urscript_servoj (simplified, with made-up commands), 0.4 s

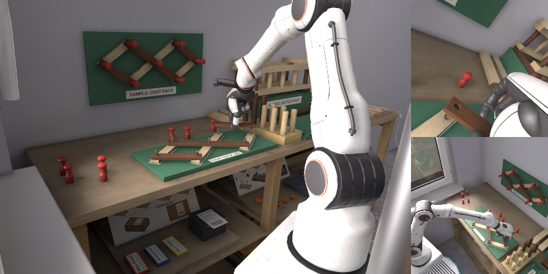R joints 37 21 100 -25 26 18, 597 -412 62, 1 -2 -100, 67 -74 2, 11, tips 25 43 154, 25 89 156, 9 64 89, -14 61 79, -31 59 72. Torso joints 371. Base. Camera -72 601 444, 59 -74 -34, -77 -63 3
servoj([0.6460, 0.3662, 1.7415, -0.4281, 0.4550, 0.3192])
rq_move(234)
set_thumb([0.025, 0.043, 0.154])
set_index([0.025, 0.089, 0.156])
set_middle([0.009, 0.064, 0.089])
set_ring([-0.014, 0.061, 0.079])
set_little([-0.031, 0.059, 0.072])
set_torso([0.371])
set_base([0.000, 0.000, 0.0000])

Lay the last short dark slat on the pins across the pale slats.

servoj([0.6534, 0.3808, 1.7439, -0.3871, 0.4289, 0.2710])
rq_move(255)
set_thumb([0.027, 0.063, 0.146])
set_index([0.029, 0.068, 0.146])
set_middle([0.009, 0.063, 0.090])
set_ring([-0.015, 0.061, 0.079])
set_little([-0.030, 0.059, 0.072])
set_base([0.000, 0.000, 0.0003])
